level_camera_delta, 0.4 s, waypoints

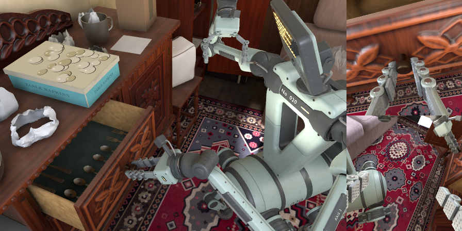R 177 509 823, -6 63 -78, -100 -2 6, 116. L -114 668 495, -78 53 33, 39 0 92, 26. Camera 1487, 0 67 74, 100 0 0

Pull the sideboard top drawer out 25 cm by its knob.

R500500500500500500500 L554501478500500499474
